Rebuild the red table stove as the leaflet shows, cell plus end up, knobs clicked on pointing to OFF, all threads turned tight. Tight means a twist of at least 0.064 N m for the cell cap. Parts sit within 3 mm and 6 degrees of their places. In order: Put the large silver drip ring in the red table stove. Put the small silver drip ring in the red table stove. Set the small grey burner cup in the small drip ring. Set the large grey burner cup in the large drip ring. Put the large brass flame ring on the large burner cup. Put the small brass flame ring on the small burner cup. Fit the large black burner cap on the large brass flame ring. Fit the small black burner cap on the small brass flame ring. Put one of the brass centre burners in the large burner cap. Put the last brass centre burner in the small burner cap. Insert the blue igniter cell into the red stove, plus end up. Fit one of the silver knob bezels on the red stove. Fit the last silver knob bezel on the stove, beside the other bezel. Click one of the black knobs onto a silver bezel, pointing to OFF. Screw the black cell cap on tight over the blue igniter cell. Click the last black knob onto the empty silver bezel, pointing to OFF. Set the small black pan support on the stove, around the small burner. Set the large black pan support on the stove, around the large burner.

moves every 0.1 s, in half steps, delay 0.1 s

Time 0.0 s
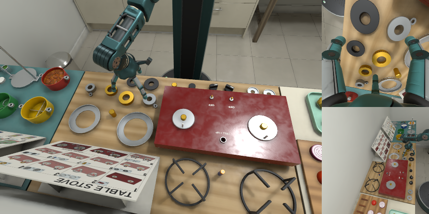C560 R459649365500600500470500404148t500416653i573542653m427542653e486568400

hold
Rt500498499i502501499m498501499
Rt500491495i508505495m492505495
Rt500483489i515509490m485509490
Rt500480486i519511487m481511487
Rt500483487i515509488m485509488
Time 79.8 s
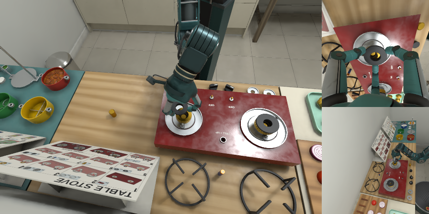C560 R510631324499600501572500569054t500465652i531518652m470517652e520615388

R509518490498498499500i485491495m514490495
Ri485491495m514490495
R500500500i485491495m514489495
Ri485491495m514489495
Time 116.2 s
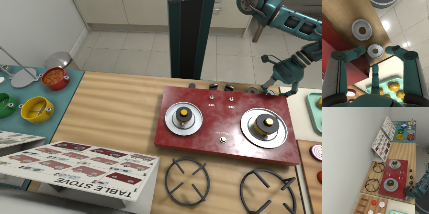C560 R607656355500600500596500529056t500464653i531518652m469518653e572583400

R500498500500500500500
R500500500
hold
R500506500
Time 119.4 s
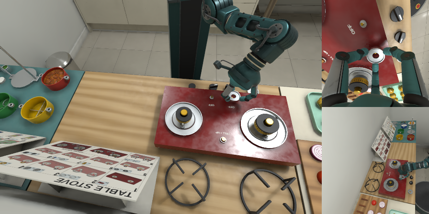C560 R560642341501600500587500549042t500472652i526515652m475515652e545595407

R502506501i483489493
Ri483489493
Ri483489493m516492494
Ri483489493
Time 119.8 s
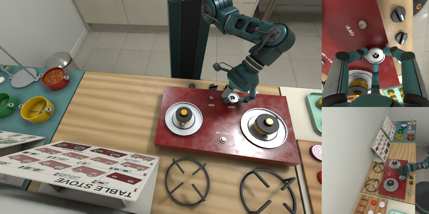C560 R560643341500600500587500549042t500472652i526515652m475515652e545595408

Ri483489493
R500500500502500501500i483489493
R500504500i483489493
R500506500501500502500i483489493
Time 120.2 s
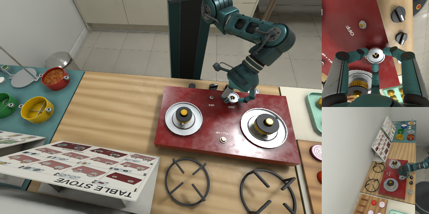C560 R560644341500600501587500549042t500472652i526515652m475515652e545595407

R498510499i483488493
R500510500i483488493
R499512502i483488492m516492493
R499510502i483488492
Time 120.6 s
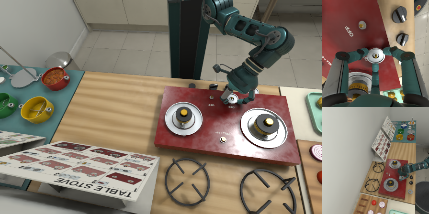C560 R560645341499600501587501549042t500472652i526515652m475515652e545595407

Ri483488492
Ri484488493m516492494
Ri484488493m516492494
Ri484488493m516492494
Rt500509497i489492496m510495497
Rt500502499i497498499m503499499
R500502500t500499500i501500500m499500500
R500500500t500499500i501501500m499501500
Rt500498500i502501500m498501500
Rt500498500i502501500m498501500
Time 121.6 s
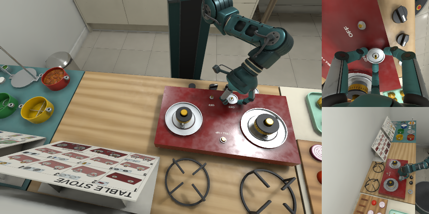C560 R560646341499600501587501549045t500470653i528516653m473515652e545595407

Rt500494500i505503500m495503500
Rm494503500
Ri503502500m494504501
R502494501
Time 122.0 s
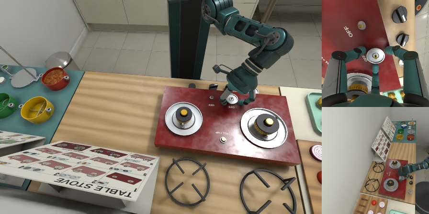C560 R560646341499600501587501549057t500464653i532519653m468518652e545595407

R511474505m496502501
R529460514i499499500m501500500
R559460533499504498500m502499500
R586474549497508497500m503498500
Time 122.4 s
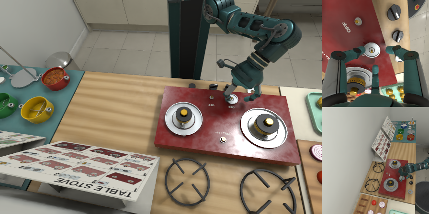C560 R567639345500600500588500548058t500463653i532518653m467519653e548595408

R601498557493506496500
R598528558493506494500
R580560549501514496500
R555578534506518500500
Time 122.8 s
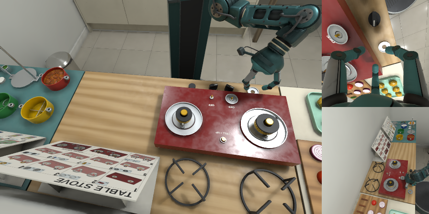C560 R587644357502600496591500541056t500463653i532518653m469518653e554594411

R528572518508512502500
R511552507506506502500
R502526501
hold
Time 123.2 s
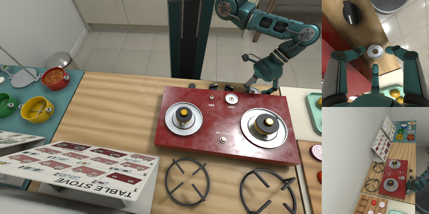C560 R590656359500600500594500535056t500463653i531518653m469518653e558593409

hold
hold
R500512500
R500524500t500503500i497498500m503498500
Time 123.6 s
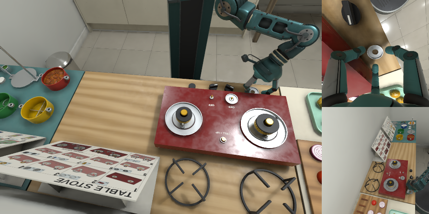C560 R590656359500600500593500536056t500463653i531518653m469518653e558593409

R500526500t500509500i492496500m505497500
R501520498t500506500i495497500
R500512500t500506500i495497500m505497500
Rt500501500i499499500m501499500
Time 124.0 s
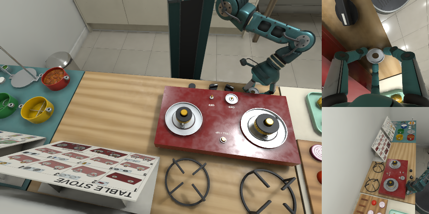C560 R590661359500600500593500536045t500470653i527515653m473516653e558593409

Rt500506498i492496498m507496498
Rt500511496i486492495m513492495
Rt500515494i482489492m518490492
hold
Rt500513495
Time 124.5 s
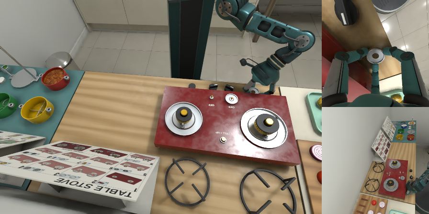C560 R591661359500600500593500536042t500472652i525515652m474515652e558593408

hold
R498500499
R498482499
R496458499498498499500
R487432494495494496500
R473416486491492493500
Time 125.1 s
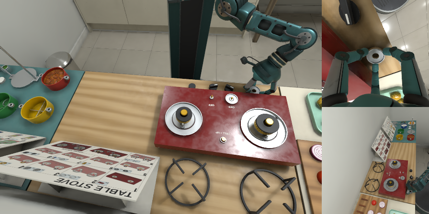C560 R590657359501600500593500536041t500472652i525515652m474515652e557593409

R445424474493494496500
R419440463498496501500
R401460458503500505500
R393478460505502505500
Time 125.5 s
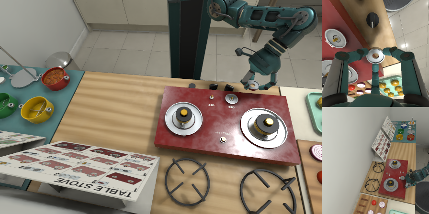C560 R579641353503600495591499540041t500472652i525515652m474515652e550595411

R387492465505504505500
R387500473505504504500
R393504481503504503500
R406510489501504502500
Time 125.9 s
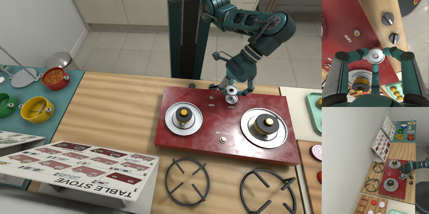C560 R555638346501600500592499538041t500472652i525515652m474515652e543597411

R438522493499504502500
R469530498
R492520500
R500508500
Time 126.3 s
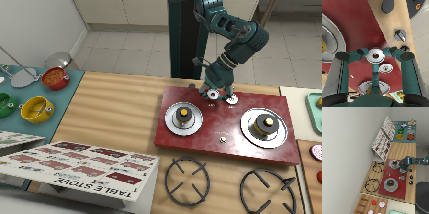C560 R541643344500600500593500536041t500472652i525515652m474515652e538597413

hold
hold
hold
R500502500
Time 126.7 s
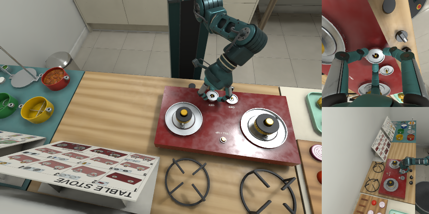C560 R541643344500600500593500536041t500472652i525515652m474515652e538597413

R500504500
R499508502
R499510502
R500510500
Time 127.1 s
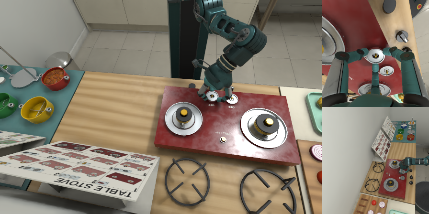C560 R541644344500600500593500536041t500472652i525515652m474515652e538598413

R500510500
R500508500
hold
R500504500
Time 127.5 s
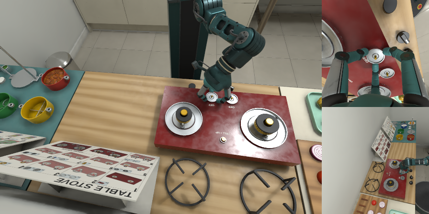C560 R541646345500600500593500536041t500472652i525515652m474515652e538598413

hold
Ri483491493m517491493
Rt500506498i491495497m509496497
R500502500t500499500i499500500m501500500
Ri501500500m499500500
R500500500t500499500i501501500m499501500
Rt500499500i502501500m498501500
Rt500498500i502501500m498501500
Rt500494500i505503500m495503500
Rt500495500i505503500m495503500
Ri505503500m495503500
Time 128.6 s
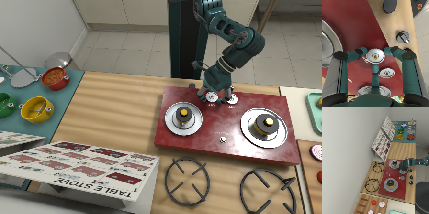C560 R541646345500600500593500536052t500466652i529517652m470518652e538598413

R501488502501494498500i504502500
R506468508501486498500
R515460514500468500500t500506500i495497500m505497500
R528464526500446500500t500511500i490494500m510494500
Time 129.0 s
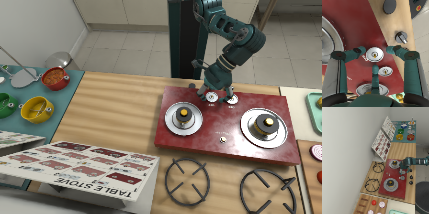C560 R541643345501600500591499540059t500464652i534519652m466520652e538598414

R538476535502430501500t500512500i490494500m510494500
R543488539500422500500t500511500i490494500m510494500
R549502540500420500500t500505500i491495500m509495500
R552514543500422500500t500504500i496498500m504498500
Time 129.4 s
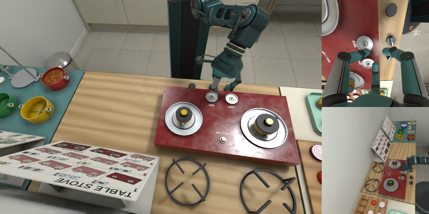C560 R550637353500600501556500583032t500478653i522513653m477513652e535600427

R553528548501424498500i496498500m504498500
R552546552501426498500t500505499i496498498m504498498
R540556542499444498500t500501500i498499500m502499500
R522556525499470498500t500499500
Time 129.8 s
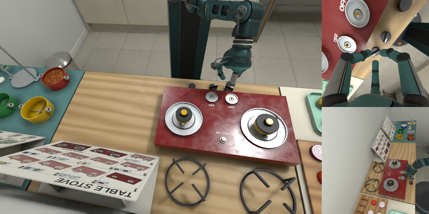C560 R560643362499600501509499600023t500481652i518510652m482510652e530600435

R508542510501488498500
R501520502
hold
hold
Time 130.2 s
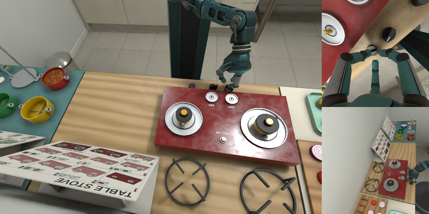C560 R563652366499600500494500600023t500480652i517510652m482510652e528599439

R500500500
R500508500500498500500
R501520498500496500500
R501526498t500505500i496497500m504497500
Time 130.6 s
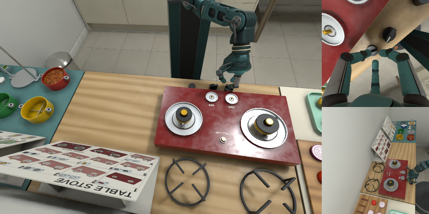C560 R563652366500600500494500600023t500480652i517510652m482510652e528599439

R500526500
R500520500t500505500i495497500m504497500
Rt500505500i495497500m505497500
Rt500501500i495497500m501500500
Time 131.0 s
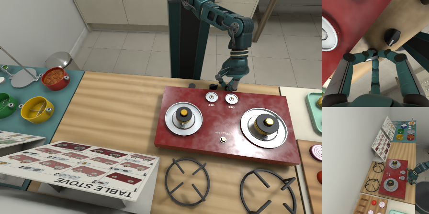C560 R563658365500600500493500600015t500484652i514508653m486508653e528599439

Rt500503498i495497497m505497497
Rt500508495i490494493m511494493
Rt500512493i485492489m517490489
Ri486492491
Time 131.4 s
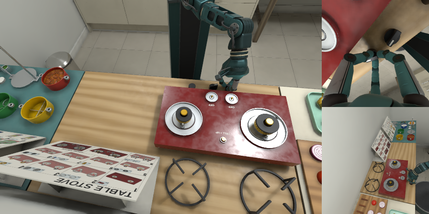C560 R563658365500600500493500600011t500486652i511506652m487508652e528599439

hold
hold
R498478499t500510495
R495452495500506500500
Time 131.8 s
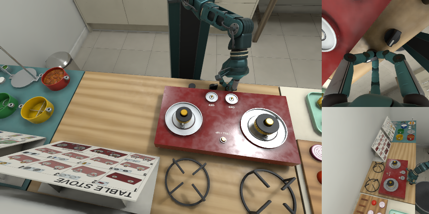C560 R563658365500600500493500600009t500487651i510506651m488507652e528599439

R484428483500526500500
R473416472500544500500
R461426462500560500500
R454446456502572501500
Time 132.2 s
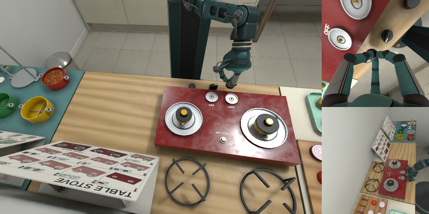C560 R559642361500600500515500599009t500487651i510506651m488507652e531600434

R450468455502576501500
R450486457499576502500
R448496461499574502500
R453500466501566502500
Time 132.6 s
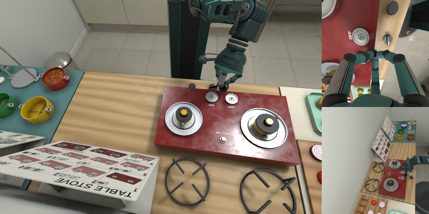C560 R550636353501600500560500580009t500487651i510506651m488507652e535599425

R465504476501548502500
R478508483499532502500i487493492m516490490
R489506493499516502500
R497502497i487494492m516489490
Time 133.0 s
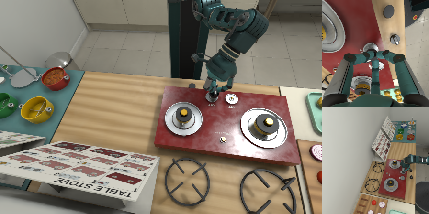C560 R542637347500600500586500552009t500487651i510506651m488507652e537598417

Ri487494493m516489490
Ri487494493m516489490
R500500500500500500500i487494493m516489490
R499502502499504498500i487494492m515489490
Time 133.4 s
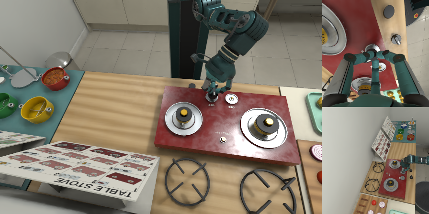C560 R541637347500600500587500550009t500487651i510506651m488507652e538598416

R497504503497506495500i487494492m515489490
R497508503i487494492m515489490
R499510502t499510495i487494493m515489490
R500512500t499510495i487494493m515489490
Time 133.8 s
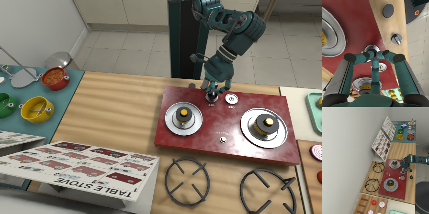C560 R541638347502600499588499547009t500487651i510506651m488507652e537598417

R500512500t499510495i487494493m515489490
R500512500t499510495i487494493m515489490
R500510500t499510495i487494493m515489490
R500508500t499510495i487494493m515489490
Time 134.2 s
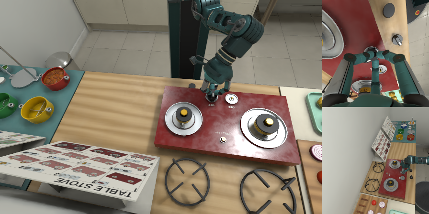C560 R541641347502600499588499547009t500487651i510506651m488507652e537598418

Rt499510495i487494492m515489490
Rt499510495i487494492m515489490
Rt499510495i487494492m515489490
Ri487494493m515489491
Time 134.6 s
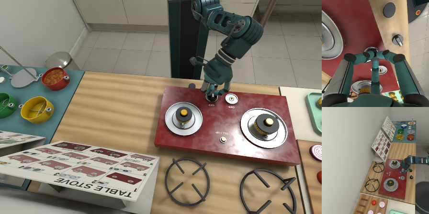C560 R541641347502600499588499547009t500487651i510506651m488507651e537598418

R500506500i487494493m515489491
R500510500t499510495i487494493m515489490
R500514500t499510495i487494492m515489490
R500518500t499510496i487494493m515489491
R500522500t499510496i487494493m515489491
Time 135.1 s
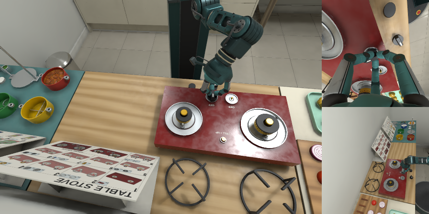C560 R541642347502600498588499547009t500487651i510506651m488507651e537598418

R500524500t500510495i486492491m515491491
R501502498
hold
hold
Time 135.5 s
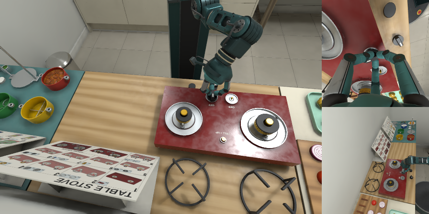C560 R541642348502600498588499547009t500488651i510506651m488507651e537599418

hold
hold
hold
R500500500
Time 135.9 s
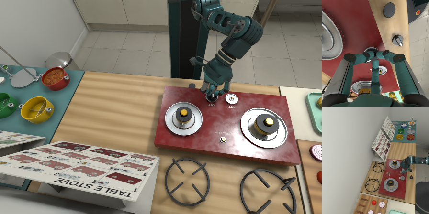C560 R541642348502600499588499547009t500488651i510506651m488507651e537599418

hold
R500498500
R500496500
hold
hold
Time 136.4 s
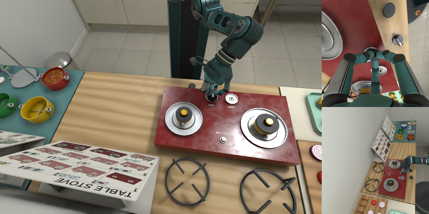C560 R541642348502600499588499547009t500487651i510506651m488507651e537599418

Rt500505497i493496496m508495496
R500494500t500500499i499500500m501500500
Rt500499500i501500500m499500500
R501494498t500499500i501501500m499501500
Rt500498500i502501499m499501499
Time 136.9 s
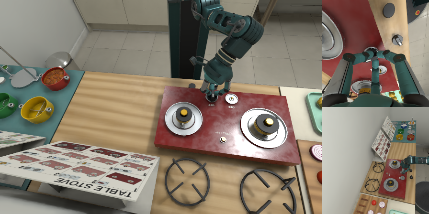C560 R541641348502600499588499547012t500485651i511507652m486508652e537599418

R500496500t500498500m498501499
Ri501501499
Rm499500500
Rt500498501i503502501m499500501
hold
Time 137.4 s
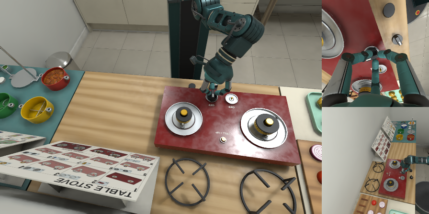C560 R541640347502600499588499547017t500483651i513508651m484509651e537598418

R499498502t500495501i505503502m497502501
R493484509500502500500t500490500i509505501m492504500
R485470519500504500500t500491500
R466472542500506500500i506504500
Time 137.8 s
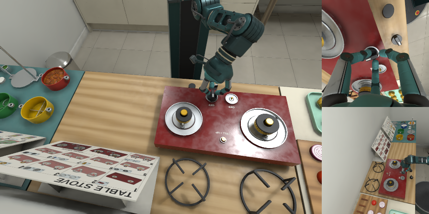C560 R541639348502600499588499547026t500478652i518510652m481511652e537599418

R449482565502510501500m497502500
R442496575501514502500
R445508572501514502500
R459518553501510502500
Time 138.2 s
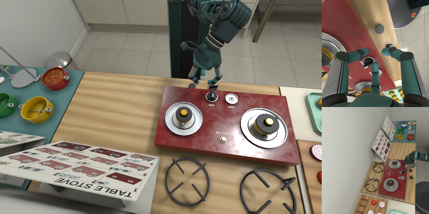C560 R531635360501600499591499540039t500472652i524514652m476514652e533600429

R475524530502506501500
R490516514502504501500
R497506503
hold
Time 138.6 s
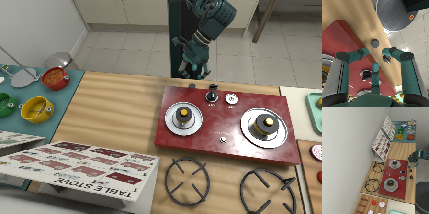C560 R525639369501600500594499535039t500472652i524514652m476514652e532599437

R500500500
hold
R500510500e500510500
R500526500e500526500
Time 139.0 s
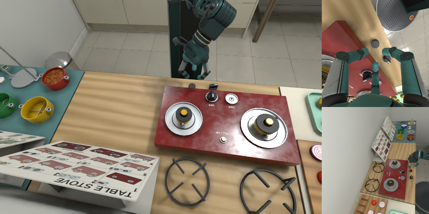C560 R525639369501600500594500535039t500472652i524514652m476514652e532600437

R500542500e500538500
R500550500e499542502
R500550500e499542502
R500544500e500542500
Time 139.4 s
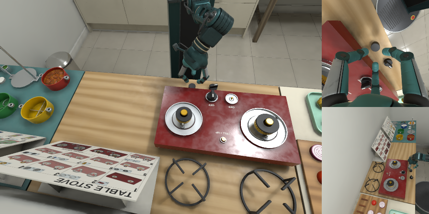C560 R525647368500600500594500535039t500472652i524514652m476514652e532606438

R500530500e501542496
R500514500e501526496
hold
hold
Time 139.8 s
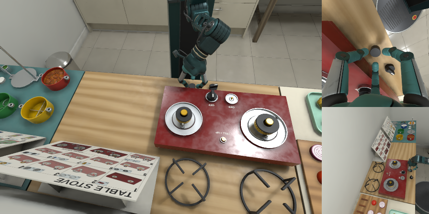C560 R525654369501600500594500535039t500472652i524514652m476514652e532615437

hold
hold
R500514500
R500528500t500502500i498499500m502499500
